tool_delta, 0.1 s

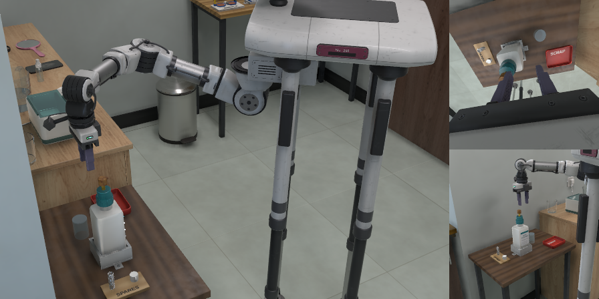R -373 895 1381, -1 100 1, -50 -1 87, 44. Base. Camera 1204, 0 53 85, 100 -1 0

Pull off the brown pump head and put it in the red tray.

R484459494500500500500 B500500500
